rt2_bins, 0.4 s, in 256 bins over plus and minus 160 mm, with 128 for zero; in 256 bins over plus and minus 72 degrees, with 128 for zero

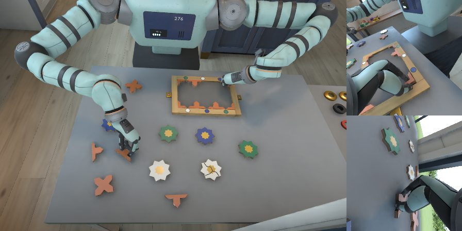R 570 -126 873, 34 -23 -91, 57 82 0, 9, tips 13 24 104, 13 55 105, 6 36 62. L 276 250 885, -41 17 -90, -2 98 19, 2, tips 14 -29 104, 13 -50 105, 5 -38 52. Base. Camera 843 -24 1482, -56 7 -83, 1 100 7

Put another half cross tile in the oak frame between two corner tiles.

0 129 128 128 128 128 128 255 129 137 125 129 120 126 128 128 125 126 130 128 128 128 128 228 128 131 128 128 126 128 128 128 128 128 128 128
